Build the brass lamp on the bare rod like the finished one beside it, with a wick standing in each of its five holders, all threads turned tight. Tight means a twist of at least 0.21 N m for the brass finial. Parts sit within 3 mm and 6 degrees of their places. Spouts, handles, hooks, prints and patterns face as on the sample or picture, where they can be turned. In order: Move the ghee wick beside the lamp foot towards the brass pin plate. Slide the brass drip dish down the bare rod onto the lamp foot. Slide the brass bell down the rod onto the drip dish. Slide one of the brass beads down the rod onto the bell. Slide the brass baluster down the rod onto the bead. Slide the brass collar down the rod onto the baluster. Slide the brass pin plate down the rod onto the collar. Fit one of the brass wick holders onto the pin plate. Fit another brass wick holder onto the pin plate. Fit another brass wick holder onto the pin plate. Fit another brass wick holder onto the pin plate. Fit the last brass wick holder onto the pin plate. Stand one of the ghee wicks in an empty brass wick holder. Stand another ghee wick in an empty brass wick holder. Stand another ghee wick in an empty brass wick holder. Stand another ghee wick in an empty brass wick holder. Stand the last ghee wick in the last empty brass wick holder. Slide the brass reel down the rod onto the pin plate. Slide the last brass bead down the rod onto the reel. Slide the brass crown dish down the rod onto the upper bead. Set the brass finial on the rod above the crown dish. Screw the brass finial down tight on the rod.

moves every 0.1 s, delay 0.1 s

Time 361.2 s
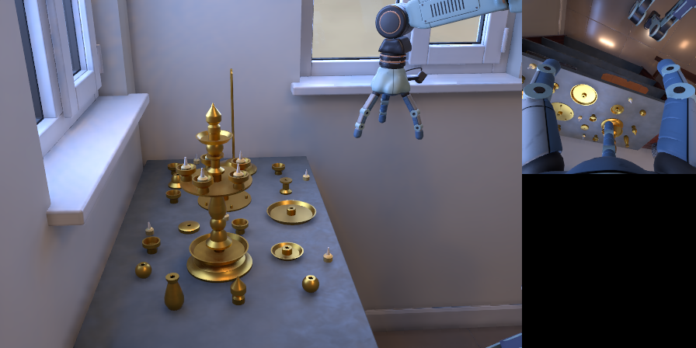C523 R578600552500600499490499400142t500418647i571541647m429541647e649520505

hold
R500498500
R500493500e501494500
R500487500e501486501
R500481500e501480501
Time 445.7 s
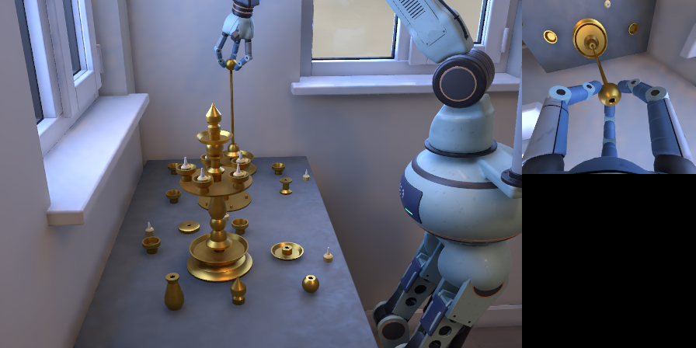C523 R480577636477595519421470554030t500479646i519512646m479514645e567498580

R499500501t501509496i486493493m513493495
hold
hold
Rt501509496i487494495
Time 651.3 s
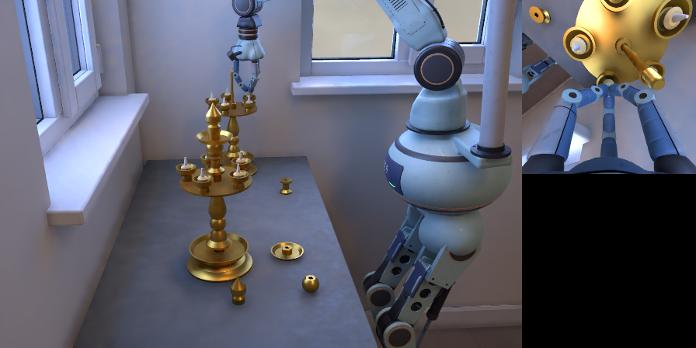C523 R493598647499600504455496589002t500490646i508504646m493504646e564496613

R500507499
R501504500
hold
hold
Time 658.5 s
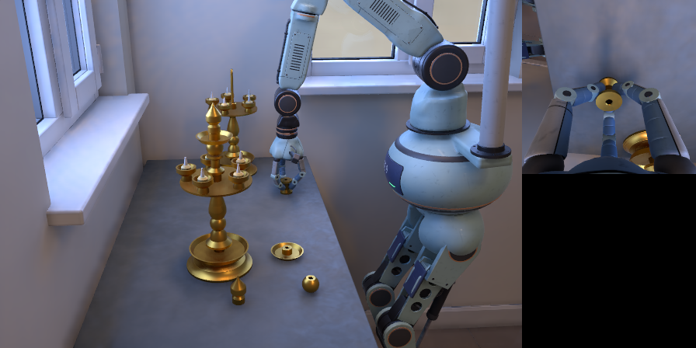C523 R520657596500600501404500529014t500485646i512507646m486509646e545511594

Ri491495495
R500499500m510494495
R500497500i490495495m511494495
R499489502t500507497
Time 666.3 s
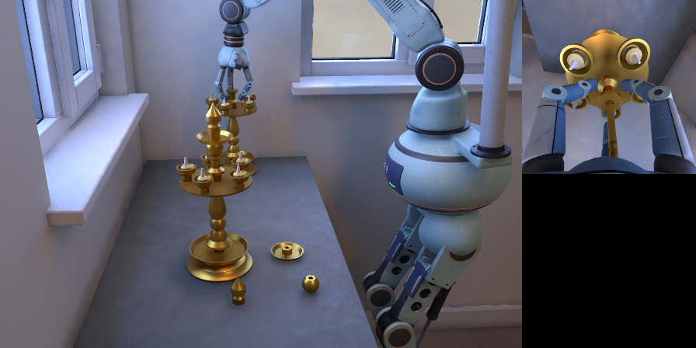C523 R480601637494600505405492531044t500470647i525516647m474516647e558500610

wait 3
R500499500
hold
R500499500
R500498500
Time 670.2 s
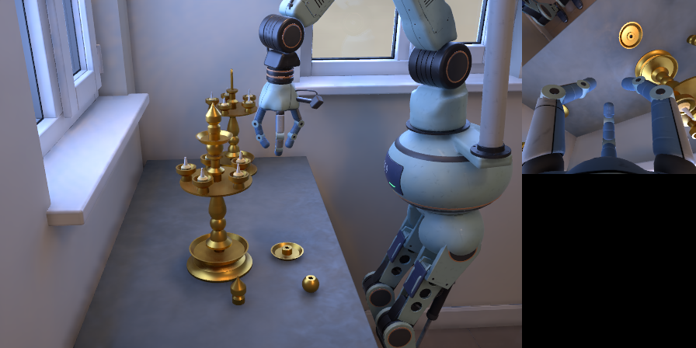C523 R514607529498600502417500445043t500470646i526515647m474515647e572492567

R512529456499491500500
R512529455499491500500
R512529457499491499500
R512530458499492499500
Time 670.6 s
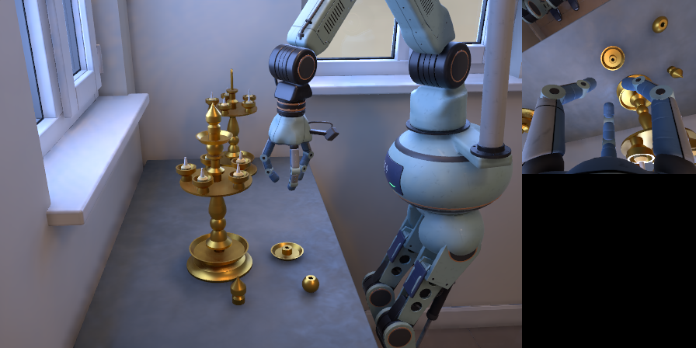C523 R518618512499600502424500435043t500470646i526515647m474515647e569499557

R512531457499492500500
R511531457499492500500
R511531459499493500500
R511533459499494500500
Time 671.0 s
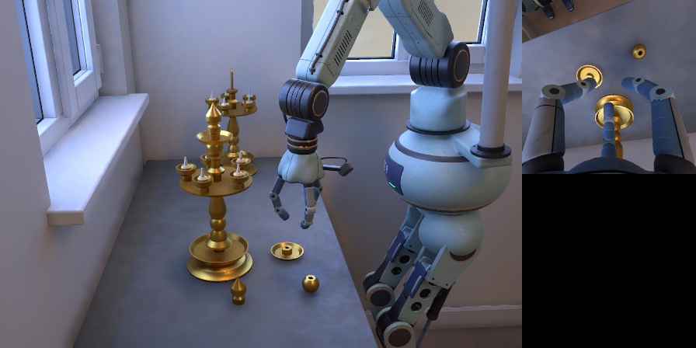C523 R523631493500600501432501426043t500470646i526515647m474515647e566510544

R510533462499494500500
R508530470499496500500
R506524479499498500500
R503513490
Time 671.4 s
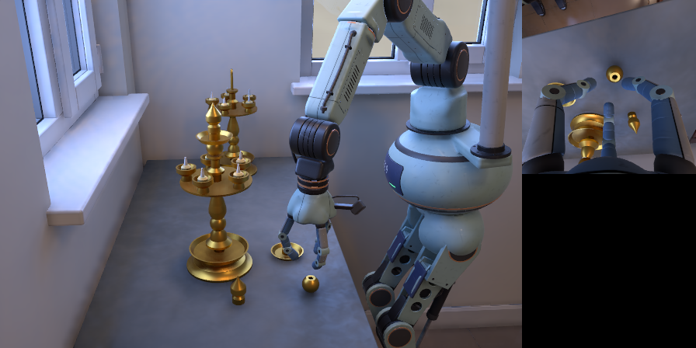C523 R528646477500600501438501422043t500470646i526515647m474515647e565525530

R501506497
R500501500499500500500
R500501500
hold
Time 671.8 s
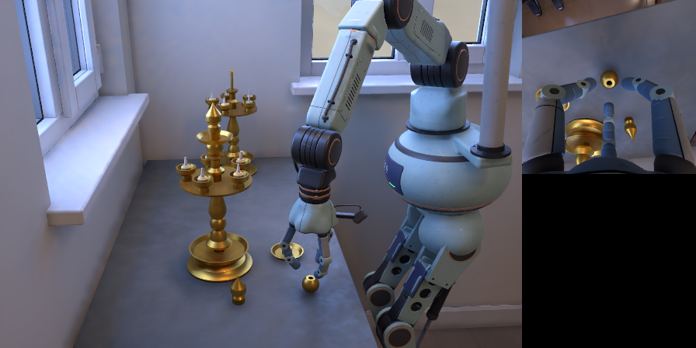C523 R528647477500600500438500422043t500470646i526515647m474515647e564526529

R500500500
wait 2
R500507500
R500515500
R500519500
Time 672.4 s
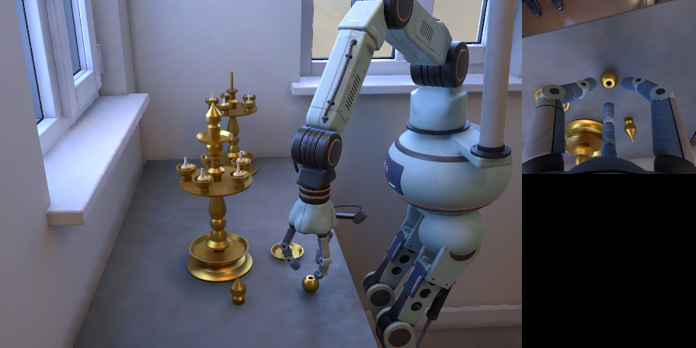C523 R528649476500600500438500422043t500470646i526515647m474515647e564527529

R500518499
R501516500
R501512500
R500507500
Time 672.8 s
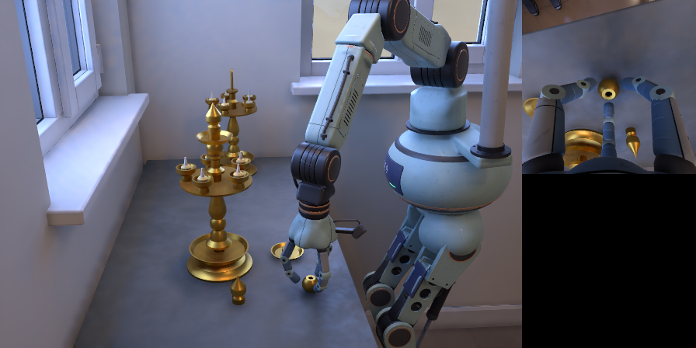C523 R528656476500600500438500422043t500470646i526515647m474515647e563532527

hold
hold
Rt500505500i495497500m504498500
hold
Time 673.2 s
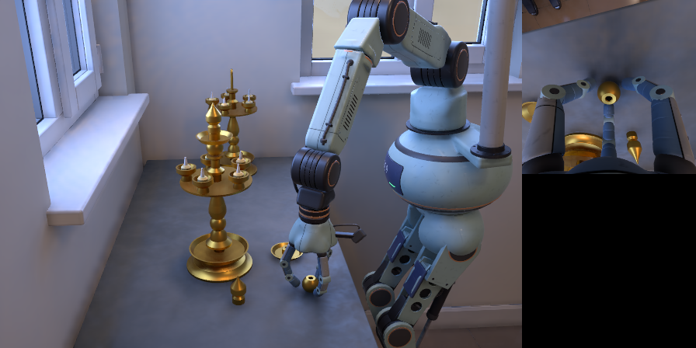C523 R528658476500600500438500422043t500470647i526515647m474515647e562534526

Rt500505500i495497500m504498500
Rt500505500i495497499m504498500
Rt500505500i495497499m504498500
Rt500502499m503498499
Rt500507497i490494496m509495496
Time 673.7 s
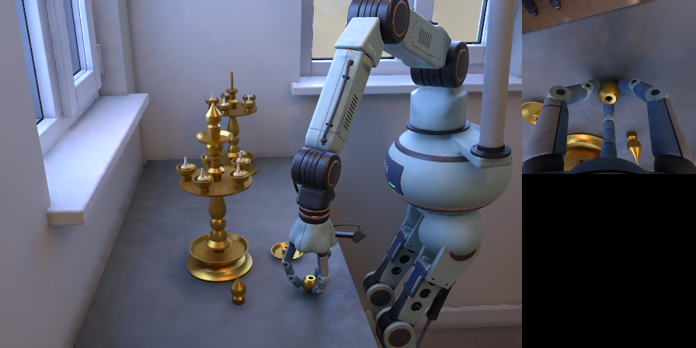C523 R528658476500600500438500422032t500476647i520512647m478512647e563534527

Rt500512494i484491491m515491492
Rt500513494i483490490m517491491
Ri483490491m516491492
hold
Rt500508497i489493495m511495495
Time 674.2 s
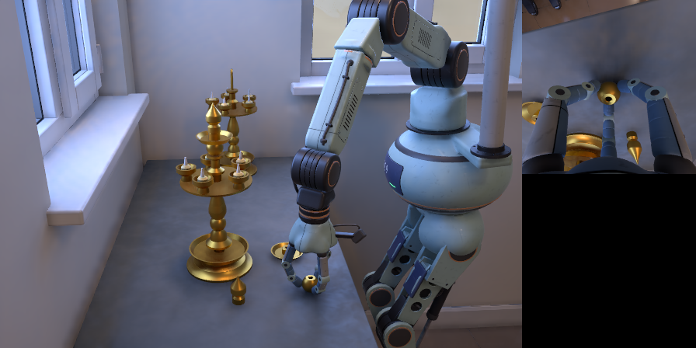C523 R528658476500600500438500422030t500477646i519511646m479511646e563534527

hold
hold
R500499500
R500496501
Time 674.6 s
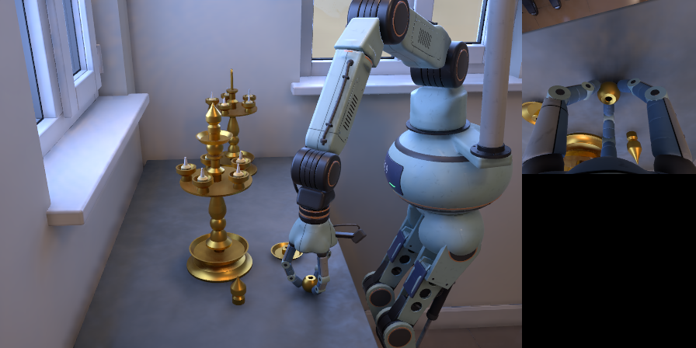C523 R528658476500600500438500422030t500477646i520511646m479512646e563534527

R499489503
R498480508500502500500
R497472519500504500500t500509496i488493494m512494494
R494467530500505500500t500511496i486492494m514493494
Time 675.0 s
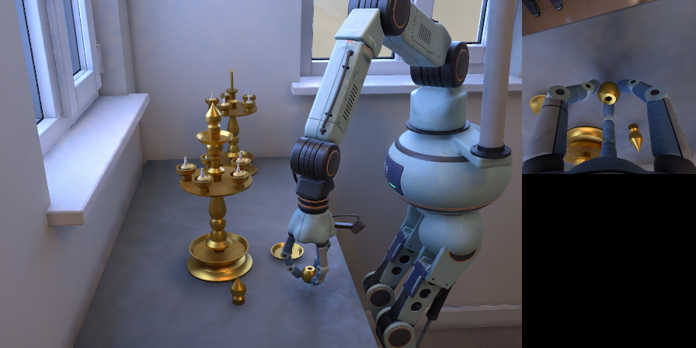C523 R527650480500600500436500423030t500477646i520511646m479512646e563526530

R493466538500506499500t500512495i484491492m515492493
R492468542500507499500m516491493
R492472544501508500500
R493474545501508500500
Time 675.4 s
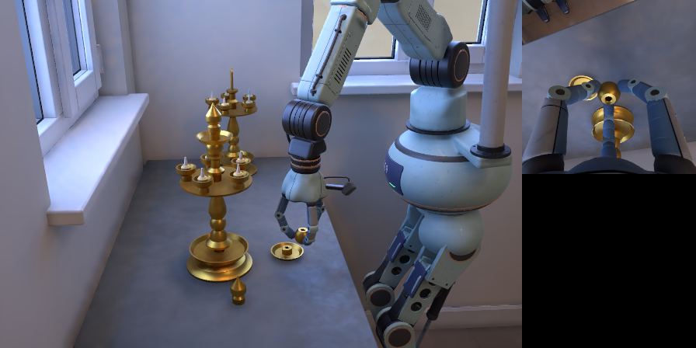C523 R524638496500600499429499429030t500477646i519511646m479512646e563515540

R492475545501509500500
R492475546501509500500
R492476547501509499500
R493477547500510499500
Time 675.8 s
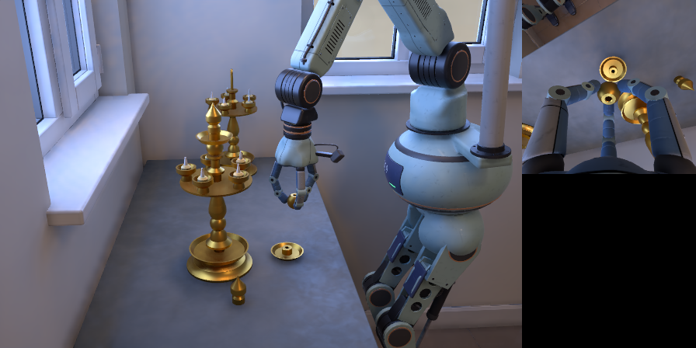C523 R521627516500600500421500439030t500477646i519511646m479511646e565503554

R493478547500510500500
R493478548501510500500
R494479548501510500500
R494479548501510500500
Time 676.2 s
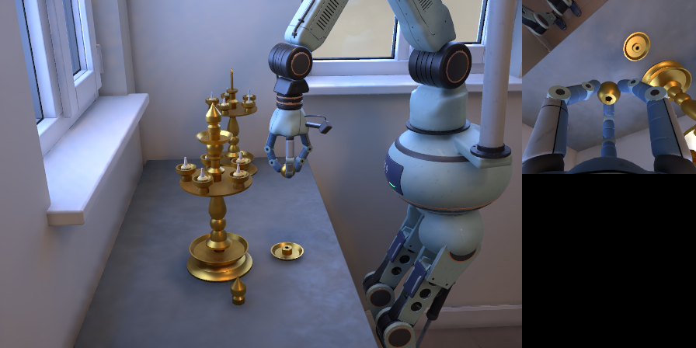C523 R518618537500600499412500452030t500477646i519511646m479511646e569494567

R494479548501510500500
R494479548501511500500
R494480549501511500500
R494480549501511500500
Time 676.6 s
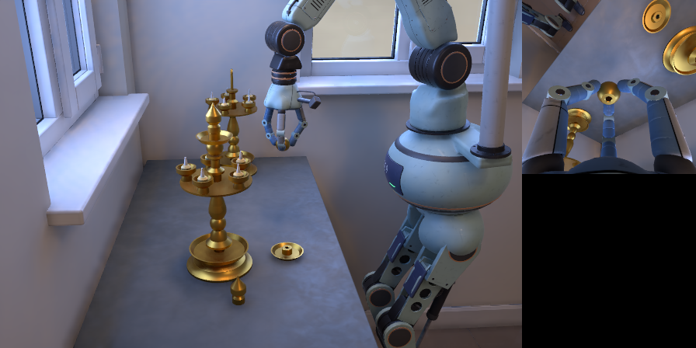C523 R516609558500600499406500467030t500477646i519511646m479511646e575488579

R494480548501511499500
R493481548501510500500
R493481549501510500500
R493480548501511500500
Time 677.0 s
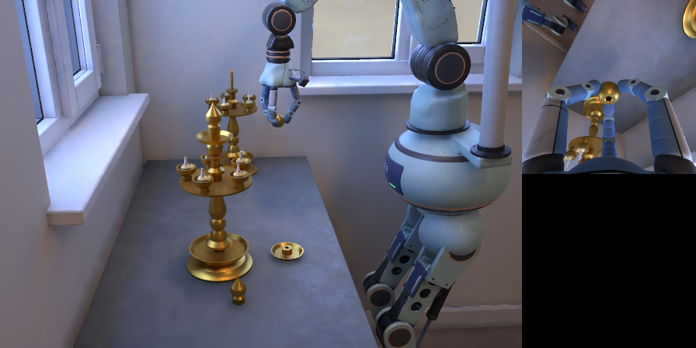C523 R513599582500600499401500484030t500477646i519511646m479511646e581484589

R492480548501511500500
R492481549501510500500t500512495m516492492
R492481549501510500500
R492481548501510500500
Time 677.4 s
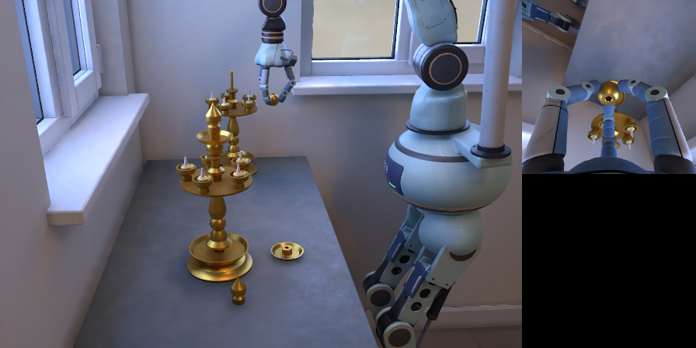C523 R510592601500600499400500498030t500477646i519511646m479511646e583483594

R490481548501509500500
R489481548500509500500
R487481547500509500500
R485480546501509500500
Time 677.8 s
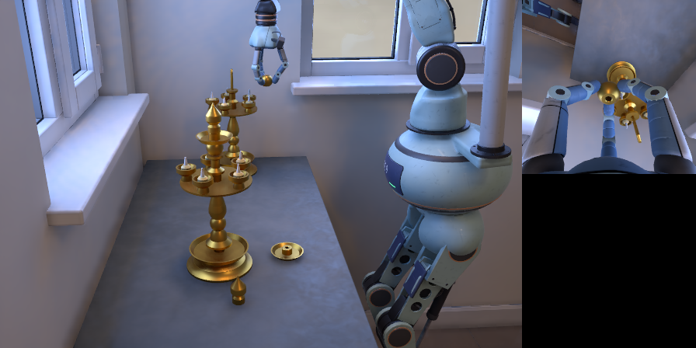C523 R505584622500600499401500512030t500477646i520511646m479512646e581484600

R480480543501508499500
R474480539501507500500
R466482529501507500500
R462484518501506500500
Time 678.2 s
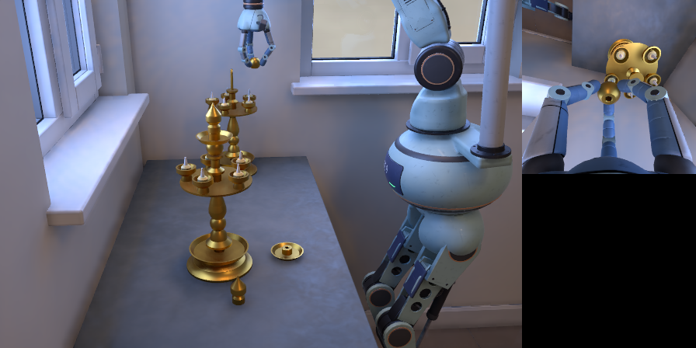C523 R496575640500600499403500524030t500477646i520511646m479512646e574488607

R466490503501505500500
R472495492501504501500
R484499491
R495500496
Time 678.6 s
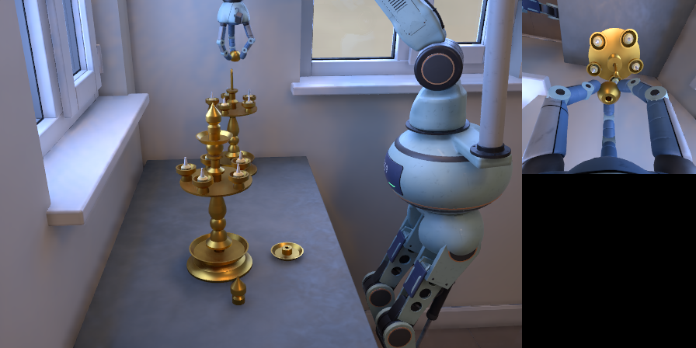C523 R482571640501600500405501531030t500477646i520511646m479512646e563497611

hold
R500499500
hold
hold
hold
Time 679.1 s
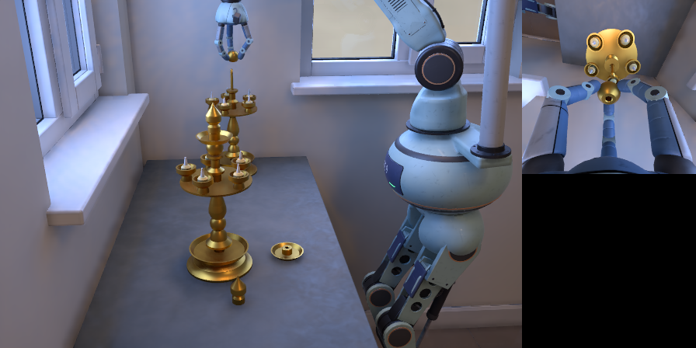C523 R481571640500600500405500531030t500477646i520511646m479512646e562497610

hold
R500501498
R498502496
R498502495
R498502496500500499500
